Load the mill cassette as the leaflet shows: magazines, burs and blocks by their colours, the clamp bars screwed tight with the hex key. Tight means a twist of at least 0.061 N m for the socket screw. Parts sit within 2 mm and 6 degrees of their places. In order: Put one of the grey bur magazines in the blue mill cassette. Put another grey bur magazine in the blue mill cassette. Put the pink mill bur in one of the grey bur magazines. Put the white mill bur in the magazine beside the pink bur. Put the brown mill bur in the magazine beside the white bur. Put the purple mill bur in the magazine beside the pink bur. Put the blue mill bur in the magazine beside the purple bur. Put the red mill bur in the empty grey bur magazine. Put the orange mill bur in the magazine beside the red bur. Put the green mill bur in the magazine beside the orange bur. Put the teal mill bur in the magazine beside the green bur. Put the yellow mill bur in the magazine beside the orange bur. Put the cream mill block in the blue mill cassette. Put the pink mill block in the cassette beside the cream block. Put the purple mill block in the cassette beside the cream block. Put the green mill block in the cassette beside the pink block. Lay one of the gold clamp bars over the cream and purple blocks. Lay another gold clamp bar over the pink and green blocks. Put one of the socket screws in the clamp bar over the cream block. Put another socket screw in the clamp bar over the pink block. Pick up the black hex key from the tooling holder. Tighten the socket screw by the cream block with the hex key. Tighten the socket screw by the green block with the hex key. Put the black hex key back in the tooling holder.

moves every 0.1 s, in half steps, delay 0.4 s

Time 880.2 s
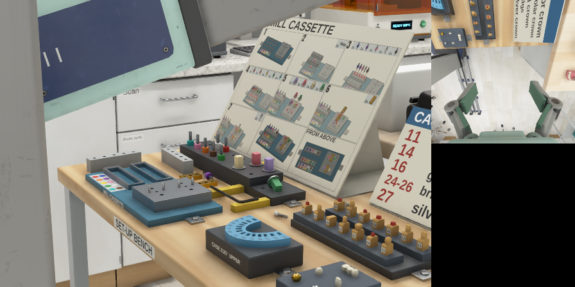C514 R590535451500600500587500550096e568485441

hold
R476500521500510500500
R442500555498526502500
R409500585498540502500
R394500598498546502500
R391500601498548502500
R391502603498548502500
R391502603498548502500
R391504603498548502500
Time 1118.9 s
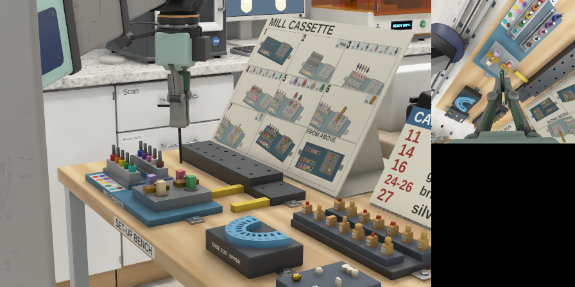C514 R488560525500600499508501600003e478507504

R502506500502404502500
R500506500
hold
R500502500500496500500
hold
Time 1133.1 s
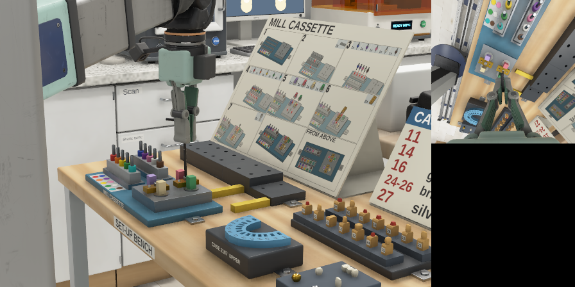C514 R489566526499600501571500570003e480512503

R500500500500652500500
R500500500500650500500
R502500500500650500500
R502500500500650502500
R500500500500652500500
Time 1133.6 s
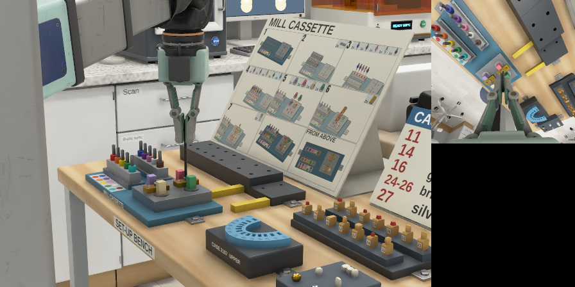C514 R489566526500600502597500477003e479512503

R500500500500652500500
R500500500500652500500
R500500498502650500500
R500500498502650500500
R498500500500652500500
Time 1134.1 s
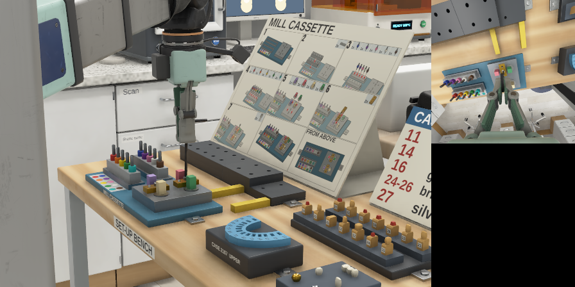C514 R489566526501600500511500401003e479512504

R498500500500652500500
R498500500500652500500
R500500500500642500500
R500500500500602500500
hold
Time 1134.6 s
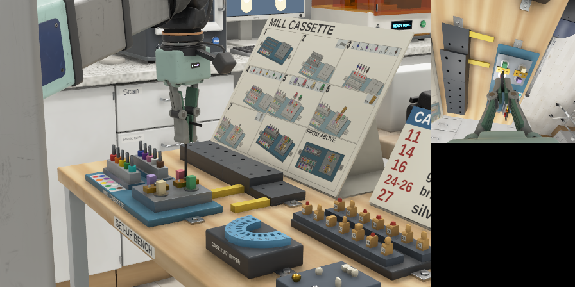C514 R489566526501600499422500437003e479512504

hold
R500500500500504500500
hold
hold
R500492500500486500500
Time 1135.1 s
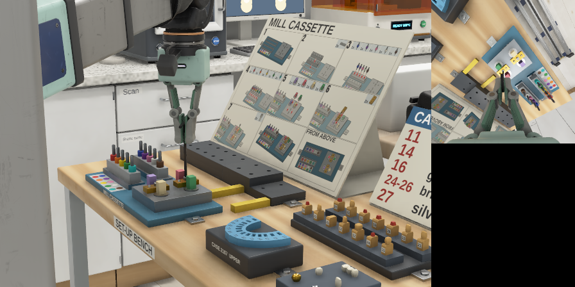C514 R489566526500600498402500521003e479512504

R500486500500464500500
R500486500500424500500
R500492500500390500500
R500498500500366500500
R502498500500358500500
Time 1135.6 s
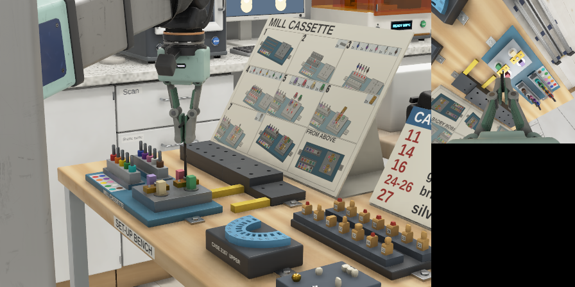C514 R489566526500600498402500518003e479512504

R502500500500354500500
R502500500500354500500
R500500500500352500500
R500500500500352500500
R500500502500352500500
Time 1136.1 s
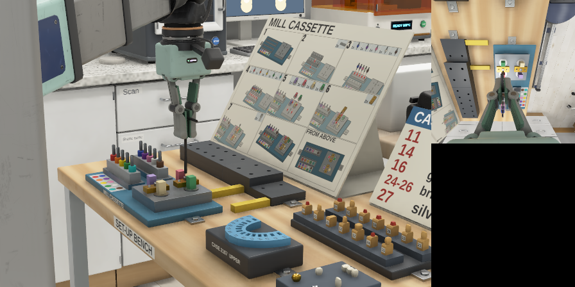C514 R489564526501600499429500430003e479510504

R500500502500354500500
R500500500500354500500
R500500500500354500500
R500500500500352500500
R500500500500352500500
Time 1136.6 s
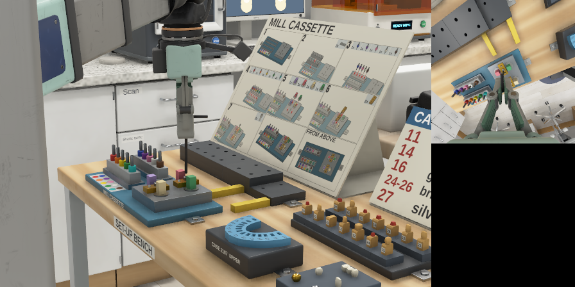C514 R489564526501600500519500402003e479511503

R498500500500352500500
R498500500500352500500
R498502500500352500500
R500502500500352500500
R500500500500354500500
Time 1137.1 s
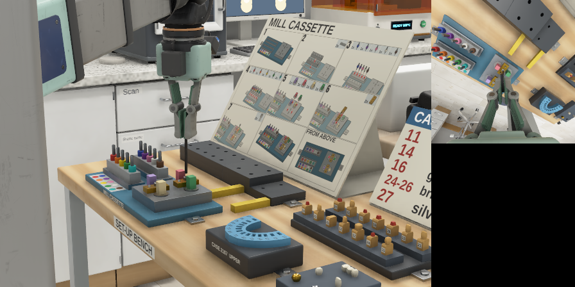C514 R489564526500600502598500482003e479511503

R500500500500354500500
R500500500500354500500
R500500500500352500500
R500500500500352500500
R500502500500360500500
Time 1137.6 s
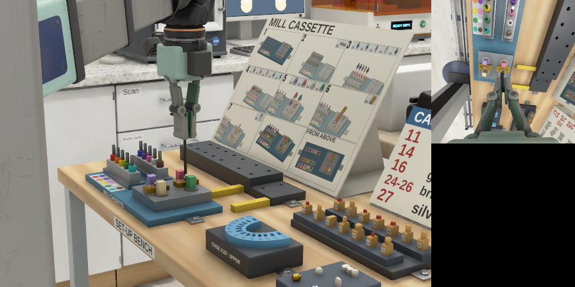C514 R489564526499600501561500579003e480511503

R500508500500402500500
R500512500500456500500
R500512500500532500500
R500506500500592500500
R500502500500632500500
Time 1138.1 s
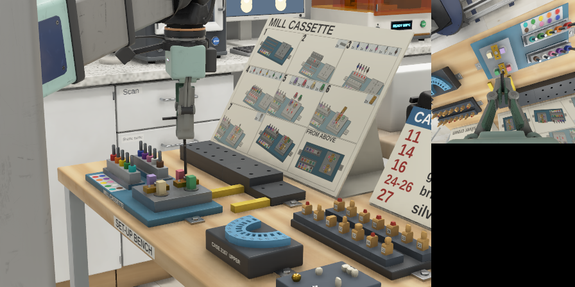C514 R489565526499600499465500594003e480511504

R500502500500646500500
R500502500500650500500
R500502500500650500500
R500502500500652500500
R500502502500652500500
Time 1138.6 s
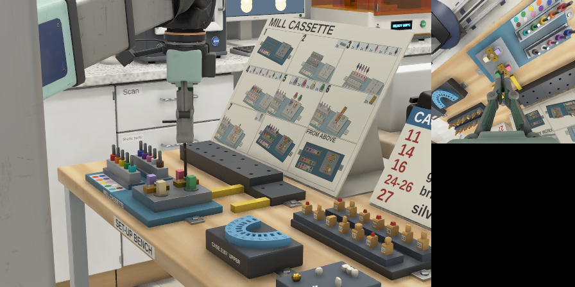C514 R489566526498600500513500599003e480512504

R500502502500652500500
R500502502500650500500
R500502500500650500500
R500502500500650500500
R500502500500652500500
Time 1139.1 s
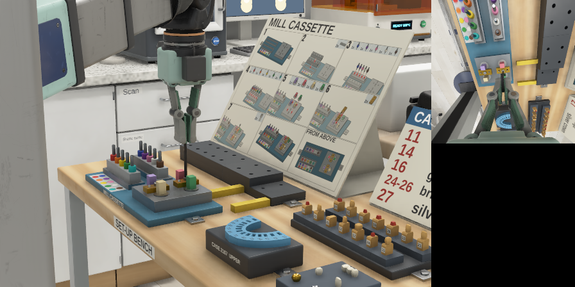C514 R489566526499600501595500532003e480512503

R500502500500652500500
R500502500500652500500
R500500498500652500500
R500500498500652500500
R500500498502650500500
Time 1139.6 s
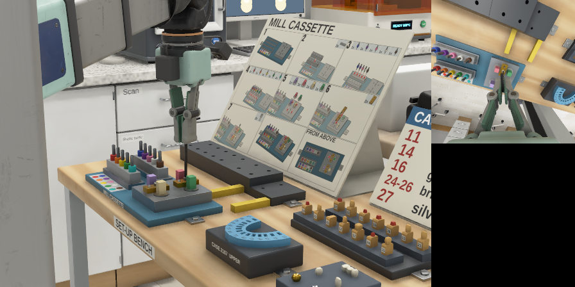C514 R489566526501600501562500421003e479512503

R500500500500650500500
R500500500500650500500
R500500500500652500500
R500500500500652500500
R500500500500652500500
